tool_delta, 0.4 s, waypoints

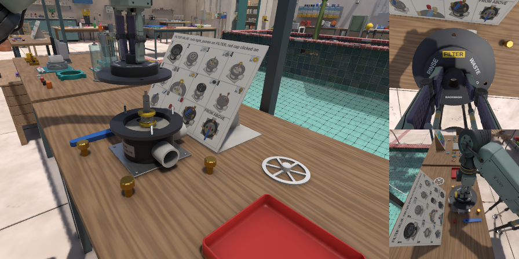R -138 87 559, 0 100 -1, 68 0 -73, 38. Camera 331, 1 45 89, 100 -3 0

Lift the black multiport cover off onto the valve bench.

R518355566501500474490
